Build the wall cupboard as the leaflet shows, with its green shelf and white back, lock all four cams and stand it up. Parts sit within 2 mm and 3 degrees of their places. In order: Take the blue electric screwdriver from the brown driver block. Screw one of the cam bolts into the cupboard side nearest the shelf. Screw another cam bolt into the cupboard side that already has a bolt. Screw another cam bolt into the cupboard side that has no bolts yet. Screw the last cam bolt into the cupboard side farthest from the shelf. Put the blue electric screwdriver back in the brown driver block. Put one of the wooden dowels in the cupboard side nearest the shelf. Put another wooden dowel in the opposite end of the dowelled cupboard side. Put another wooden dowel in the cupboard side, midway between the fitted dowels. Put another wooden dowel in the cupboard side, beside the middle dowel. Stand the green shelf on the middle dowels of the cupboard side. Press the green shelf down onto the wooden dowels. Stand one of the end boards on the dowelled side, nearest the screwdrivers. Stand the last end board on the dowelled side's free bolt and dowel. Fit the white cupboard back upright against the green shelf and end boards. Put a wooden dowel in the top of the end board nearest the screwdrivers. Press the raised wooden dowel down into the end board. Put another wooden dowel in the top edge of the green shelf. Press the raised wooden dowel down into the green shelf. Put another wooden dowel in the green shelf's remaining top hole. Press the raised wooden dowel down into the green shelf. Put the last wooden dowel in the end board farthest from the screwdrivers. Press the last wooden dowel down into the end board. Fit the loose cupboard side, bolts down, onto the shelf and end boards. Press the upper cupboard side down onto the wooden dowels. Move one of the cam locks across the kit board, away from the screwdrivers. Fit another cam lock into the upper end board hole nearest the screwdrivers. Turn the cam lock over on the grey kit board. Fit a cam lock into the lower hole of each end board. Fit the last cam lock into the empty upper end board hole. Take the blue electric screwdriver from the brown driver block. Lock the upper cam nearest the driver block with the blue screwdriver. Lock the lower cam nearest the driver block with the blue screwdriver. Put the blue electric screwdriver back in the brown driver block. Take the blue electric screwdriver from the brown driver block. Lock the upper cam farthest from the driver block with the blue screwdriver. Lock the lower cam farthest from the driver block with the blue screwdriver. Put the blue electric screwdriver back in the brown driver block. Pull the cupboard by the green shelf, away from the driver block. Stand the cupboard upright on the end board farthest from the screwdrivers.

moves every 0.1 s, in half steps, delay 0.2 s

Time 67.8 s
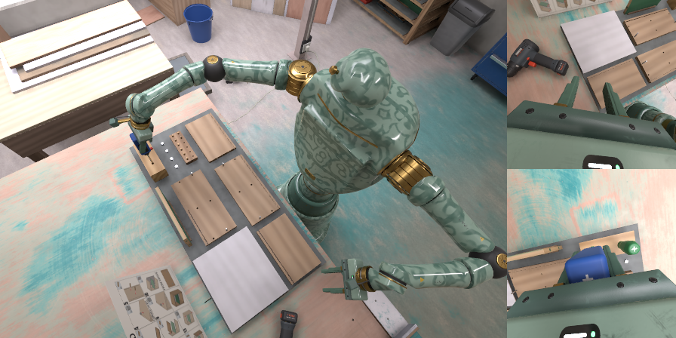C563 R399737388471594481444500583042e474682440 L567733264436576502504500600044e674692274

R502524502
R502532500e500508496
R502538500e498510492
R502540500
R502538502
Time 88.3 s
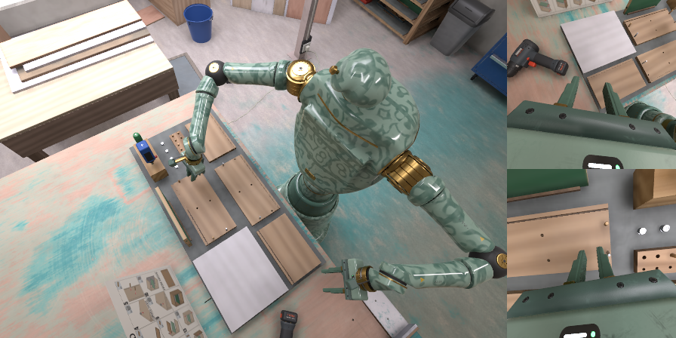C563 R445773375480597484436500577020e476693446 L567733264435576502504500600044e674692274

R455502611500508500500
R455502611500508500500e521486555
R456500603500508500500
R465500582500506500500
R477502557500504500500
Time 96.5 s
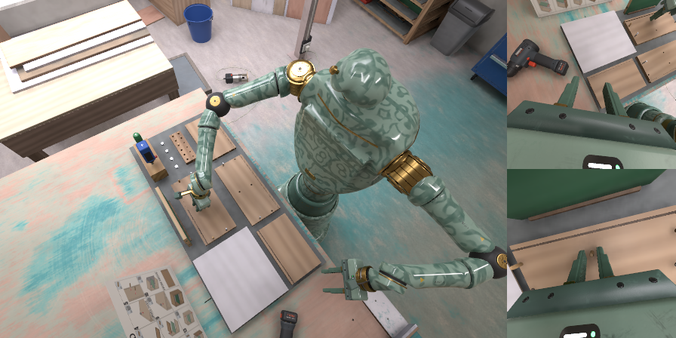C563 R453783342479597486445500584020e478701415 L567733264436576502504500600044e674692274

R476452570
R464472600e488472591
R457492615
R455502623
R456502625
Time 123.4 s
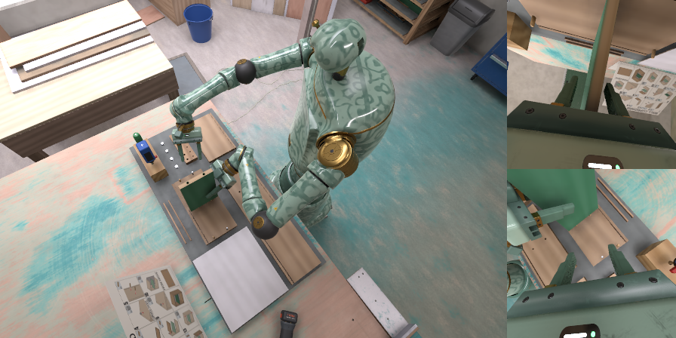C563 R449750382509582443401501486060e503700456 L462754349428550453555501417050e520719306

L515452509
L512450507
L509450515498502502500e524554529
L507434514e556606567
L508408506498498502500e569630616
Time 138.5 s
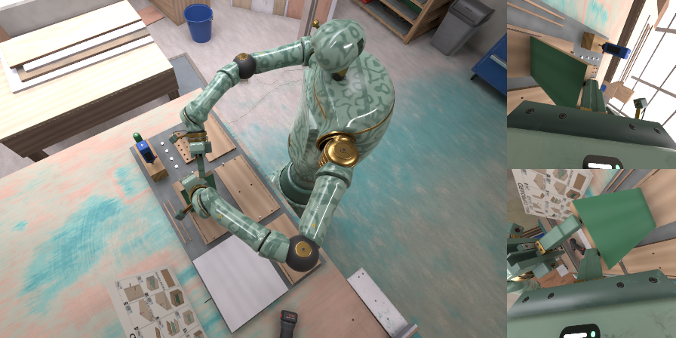C563 R466722349511566426491575566000e502687450 L451721345453567558459425552000e540681277

R500470500e500476498 L500470500
hold
L500500500
hold
hold
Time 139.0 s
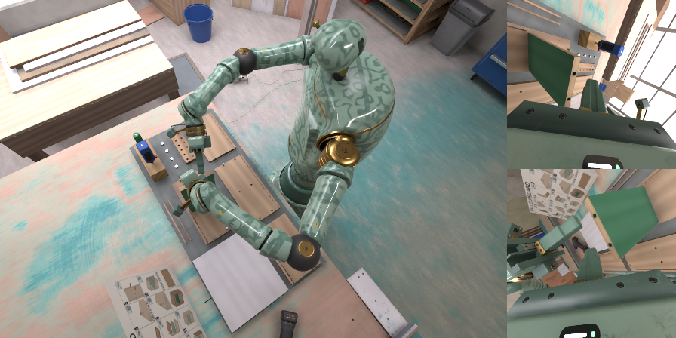C563 R467713350511567427491574566000e502681450 L452713345454567558458426553000e540679278

hold
L500504500
R502504500
hold
hold
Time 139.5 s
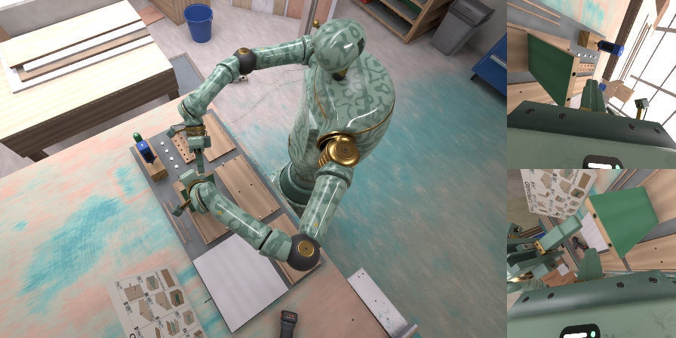C563 R467713349511567427491574566000e502681450 L451713345454567558459426553000e540678278

hold
B501497503
B505490512
B511480525
B516471537
B520464547
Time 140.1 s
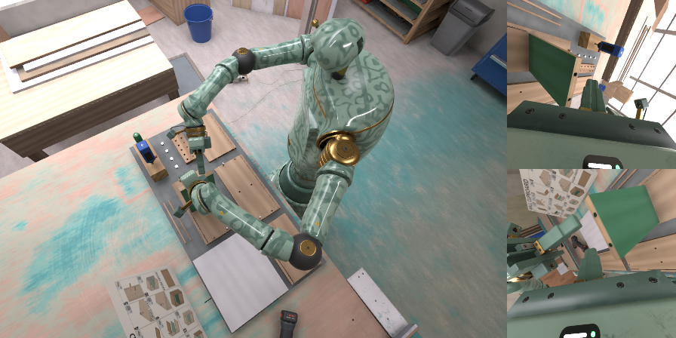C563 R467714349513567427489574566000e500681450 L452713344453567557457426552000e541679279

B524459553
B525458555
B524458554
B521462548
B516470538
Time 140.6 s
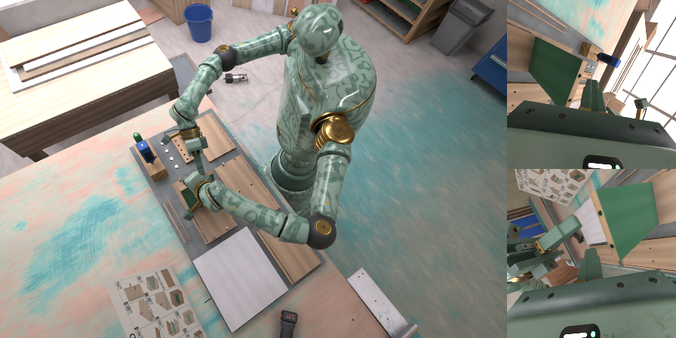C563 R467714348526567430478574563000e483681453 L453713340443567548449426543000e552679291

B511479527
B506489513
hold
L502500500
hold
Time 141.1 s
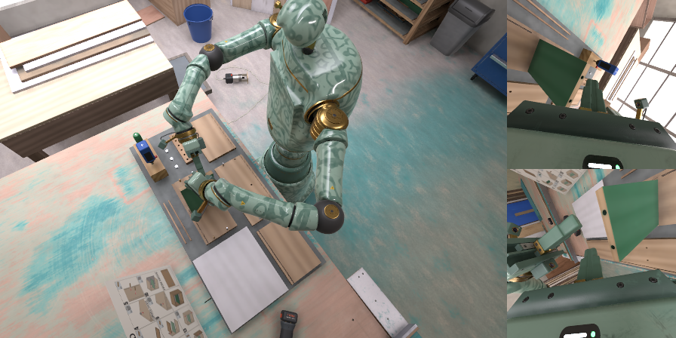C563 R468714348533567433471574561000e471681453 L454713339439567542445426538000e559679301

hold
hold
hold
hold
R497508520 L501500520486512501500
R491520543500498500500 L501504542472526502500
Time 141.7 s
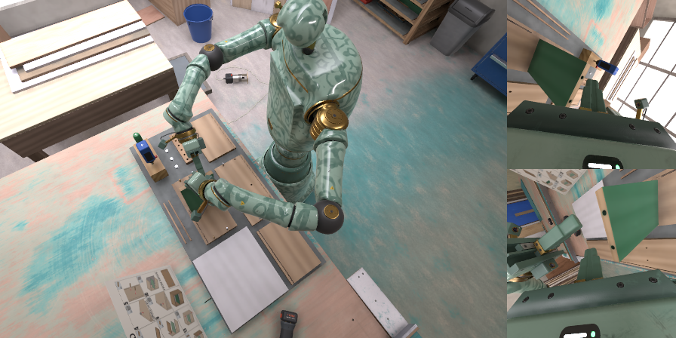C563 R468714348533567433471574561000e471681454 L454713339439567542445426538000e559679301

R479536575 L500512564456542501500
R474548600500496500500 L505520576444556499500
R471554612 L511532581442562500500
R471558616500496500500e475536608 L517544585444564497500
R471558616500496498500e484534605 L523554585448566495500
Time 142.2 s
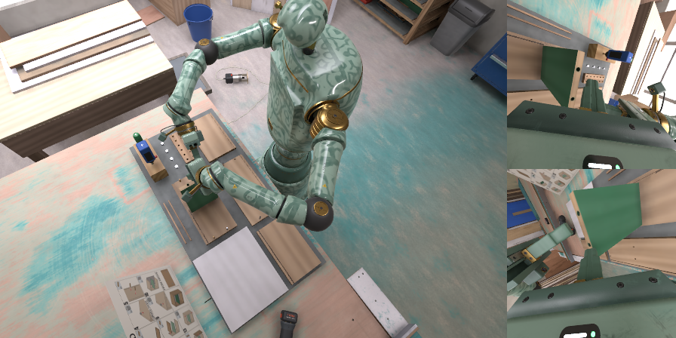C563 R464721361533567433470574560000e464686468 L455716350449578536461442571000e550676303

R473556614502494498500 L525560583453566493500
R471558616 L529570582457566491500
R471558616500496500500 L533576582461566490500
R471558616500496500500 L537584582467564488500
R471556616500494500500 L539592582473562486540e422524565
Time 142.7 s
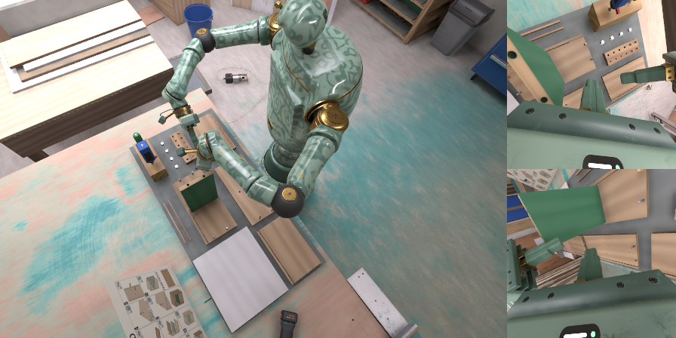C563 R456735391535567434469574559000e461696496 L460730372470593520512483598000e530675312

R471556614 L539600580475560485540
R471558612502496498540 L543604578479558485540
R473556610502496498540 L545606575483552485540
R473554608500496500540 L544606569487546487540
R473554608500496500523e523510547 L537594556491536491500
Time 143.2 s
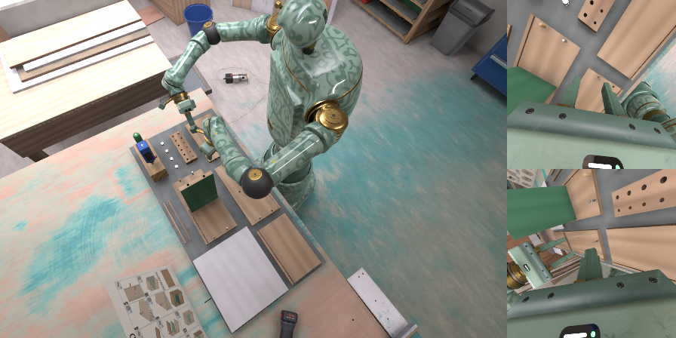C563 R449750421537567435467575558006e467704517 L470756393490599506563502578040e510683329

R471554610500496500500 L531574540496526492500
R471556612502496500500 L517544523498514496500
R471556614502496500500
R473556612500496500500
R472554606500496500500e514530501 L502498498
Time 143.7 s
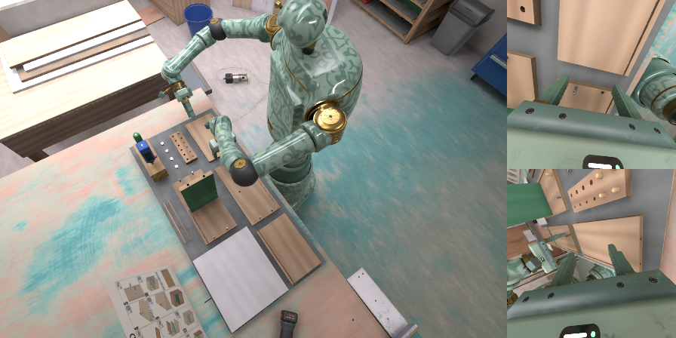C563 R441765450539566436465575556060e473708529 L479778406500600500583500556080e503697343

R479542583e512534493
R487530555502498500500e507526490
R496516526e504512492
hold
R500500500
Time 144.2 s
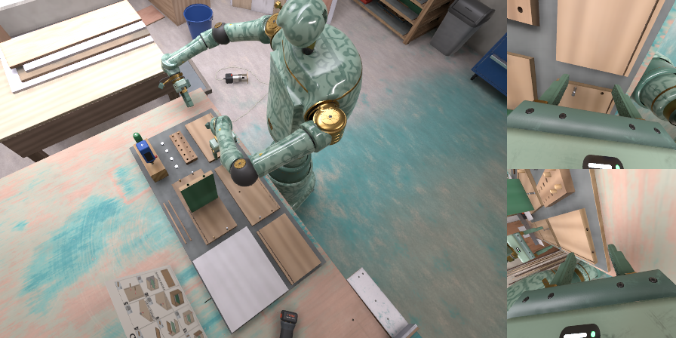C563 R435777474541566437464575555060e476714530 L479778406499600500583501556080e503697343

hold
hold
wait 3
R500496498 L502498500
hold
hold
